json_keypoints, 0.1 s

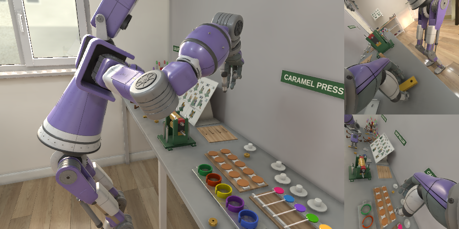R 422 -349 393, 0 0 -100, 76 64 0, 37, tips 15 21 124, 23 73 125, 6 73 125, -10 40 66. L 363 453 19, 0 0 -100, 5 100 0, 37, tips 15 -21 124, 24 -72 125, 6 -72 125, -10 -40 66. Base. Camera -46 -1039 592, 34 87 -35, 93 -36 1
{"right": {"points": [421.6, -348.2, 513.5, 400.4, -367.1, 393.4, 444.1, -330.3, 393.5], "thumb": [14.6, 20.9, 124.3], "index": [23.5, 73.2, 125.3], "middle": [5.8, 73.0, 124.8], "ring": [-9.8, 40.3, 66.0]}, "left": {"points": [363.2, 453.1, 139.2, 364.5, 480.9, 19.1, 361.7, 424.3, 19.3], "thumb": [15.3, -20.7, 124.5], "index": [23.8, -72.5, 125.5], "middle": [6.1, -72.2, 125.3], "ring": [-10.0, -40.1, 66.1]}, "base": [0.0, 0.0, 0.000]}

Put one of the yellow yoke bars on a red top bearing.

{"right": {"points": [421.3, -348.3, 513.4, 399.9, -367.4, 393.4, 443.9, -330.3, 393.4], "thumb": [14.7, 21.2, 124.3], "index": [23.4, 72.5, 125.2], "middle": [5.8, 73.5, 124.9], "ring": [-9.8, 40.2, 65.8]}, "left": {"points": [363.1, 452.9, 135.2, 364.5, 480.9, 15.1, 361.7, 424.3, 15.2], "thumb": [15.4, -20.7, 124.5], "index": [23.8, -72.4, 125.5], "ring": [-10.0, -40.2, 65.6]}, "base": [-0.1, 0.1, 0.000]}
